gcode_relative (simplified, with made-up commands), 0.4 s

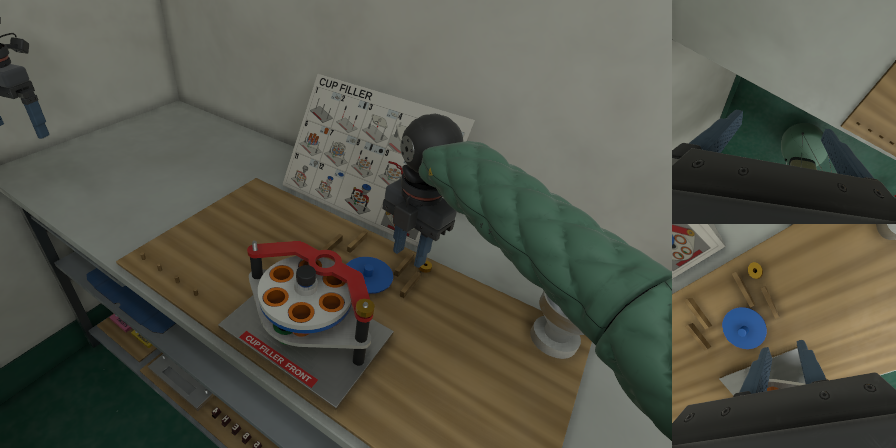R 740 -407 149, -1 0 -100, -46 -89 0, 36. L 714 404 238, 0 0 -100, 0 -100 0, 110. Base. Camera 167 -450 647, 75 24 -62, 33 -94 4

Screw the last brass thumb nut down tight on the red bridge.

T1 G91 G1 X53.1 Y-13.8 Z-31.5 A0.2 B0.4 C36.7 S36.3
